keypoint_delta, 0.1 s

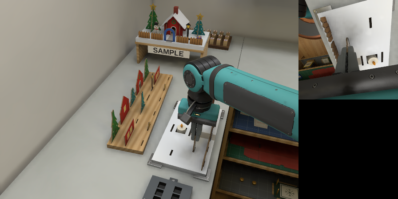R 134 600 608, 0 100 0, -94 0 34, 2. Camera 1497, -1 60 80, 100 1 0

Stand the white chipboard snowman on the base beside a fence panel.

R501505500495499502503499499
